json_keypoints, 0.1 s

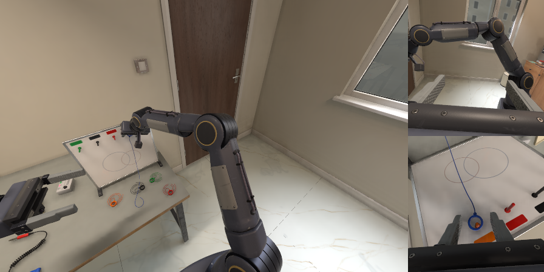R 723 -48 1058, 67 30 -68, -1 92 40, 50. L 391 113 1172, -10 -99 -7, -99 10 9, 110. Base. Camera 46 -45 1503, 66 -42 -62, -53 -85 0
{"right": {"points": [642.3, -84.0, 1138.9, 723.0, -79.9, 1043.5, 722.5, -15.4, 1071.8]}, "left": {"points": [403.0, 232.2, 1180.6, 326.3, 119.3, 1178.0, 455.2, 106.8, 1166.8]}, "base": [0.0, 0.0, 0.000]}

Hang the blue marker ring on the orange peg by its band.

{"right": {"points": [619.7, -87.4, 1142.9, 700.7, -101.7, 1039.5, 699.8, -0.5, 1083.9]}, "left": {"points": [403.0, 232.1, 1180.7, 326.3, 119.3, 1177.9, 455.2, 106.8, 1166.9]}}
